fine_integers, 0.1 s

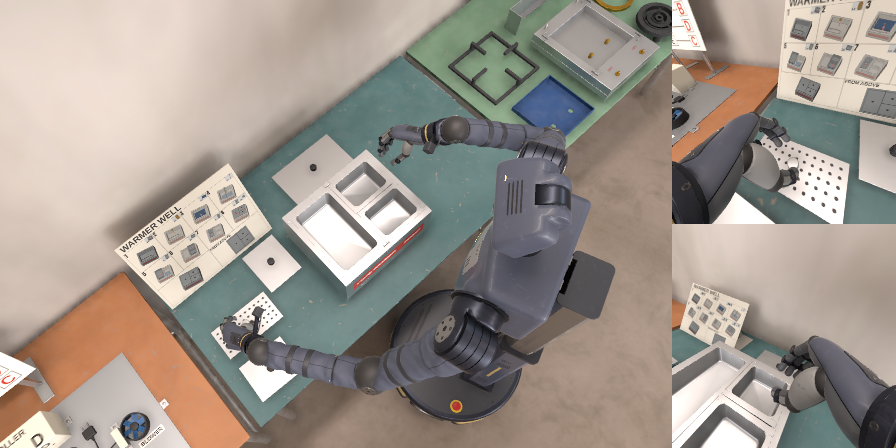R 450 -230 338, 26 42 -87, 96 -20 19, 25, tips 15 27 124, 21 67 125, 4 66 125, -12 67 121, -28 69 109. L 652 352 94, 17 -45 -88, -93 -37 1, 41, tips 15 -20 124, 24 -75 125, 6 -75 125, -10 -40 66, -21 -39 59. Base. Camera 157 508 1737, 22 -32 -92, -89 -46 -5
44991,-23003,33831,-21975,-18773,-7333,2482,1464,2674,12419,2055,6663,12495,379,6649,12518,-1210,6672,12119,-2769,6882,10896,65163,35217,9428,23138,-15685,5836,4052,1501,-1961,12424,2362,-7497,12513,592,-7530,12487,-959,-4000,6584,-2104,-3903,5914,0,0,0

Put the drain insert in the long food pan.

44958,-23101,34206,-21894,-18734,-7360,2499,1458,2611,12403,2056,6659,12496,377,6646,12521,-1208,6674,12116,-2776,6845,10888,65406,35469,9148,23355,-15585,5862,4346,1508,-1763,12425,2360,-7541,12521,590,-7687,12486,-962,-4010,6632,-2121,-3930,5880,3,-1,-4
